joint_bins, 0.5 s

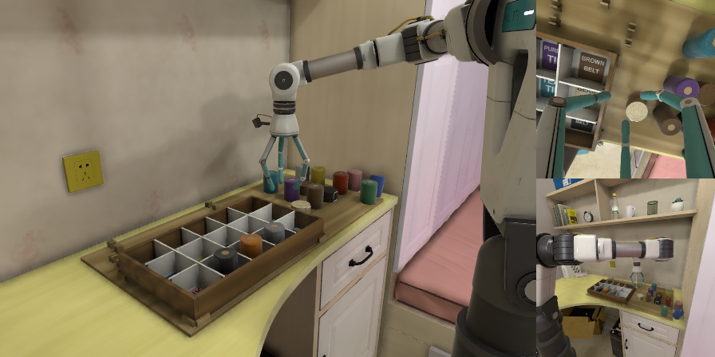R joints 71 82 -85 91 -93 75 -42, 444 -493 107, 0 0 -100, -62 -78 0, 60, tips 0 -37 199, 31 18 199, -32 18 199. Torso joints 392. Base. Camera 199 515 494, 26 -91 -34, -96 -28 0

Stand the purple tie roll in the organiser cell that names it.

120 131 134 74 143 126 69 89 128 128 128 128 128 128 128 128 128 128 128 128 128
